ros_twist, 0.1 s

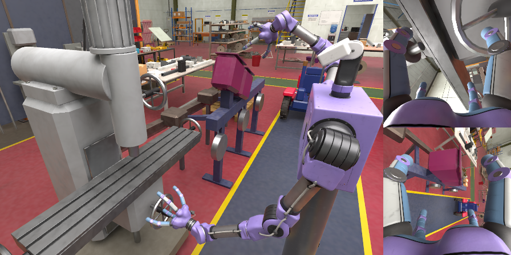R 466 -696 1533, 60 -62 -50, -57 -77 28, 195, tips 0 -110 179, 109 0 179, 0 109 179, -109 0 179. L 724 212 769, 97 -16 20, 13 -34 -93, 195, tips 0 110 179, 110 0 179, 0 -110 179, -110 0 179. Camera 178 953 1679, 39 -81 -44, -90 -43 -2

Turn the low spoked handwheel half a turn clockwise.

right_twist: {linear: {x: -0.001, y: 0.000, z: 0.000}, angular: {x: 0.00, y: 0.00, z: 0.00}}
right_gripper: {position: 0.195}
right_thumb: {thumb_x: 0.000, thumb_y: 0.000, thumb_z: 0.000}
right_index: {index_x: 0.000, index_y: 0.000, index_z: 0.000}
right_middle: {middle_x: 0.000, middle_y: 0.000, middle_z: 0.000}
right_ring: {ring_x: 0.000, ring_y: 0.000, ring_z: 0.000}
left_twist: {linear: {x: 0.110, y: 0.013, z: 0.014}, angular: {x: -0.38, y: 0.12, z: 0.06}}
left_gripper: {position: 0.195}
left_thumb: {thumb_x: 0.000, thumb_y: 0.000, thumb_z: 0.000}
left_index: {index_x: 0.000, index_y: 0.000, index_z: 0.000}
left_middle: {middle_x: 0.000, middle_y: 0.000, middle_z: 0.000}
left_ring: {ring_x: 0.000, ring_y: 0.000, ring_z: 0.000}
